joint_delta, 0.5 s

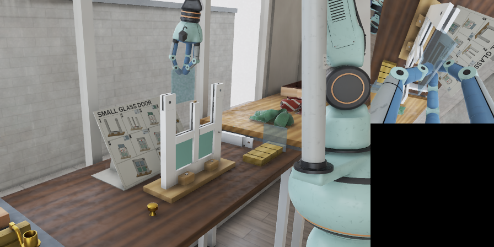R joints -41 3 103 -9 61 31, 350 275 396, 14 4 -99, 96 23 14, 6, tips 0 -6 145, 11 8 147, -11 8 147. Torso joints 286. Base. Camera -501 882 525, 78 -56 -28, -58 -81 1

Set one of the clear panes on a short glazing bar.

R500506514499480503500t500520486i493483492m508484492 B500500500
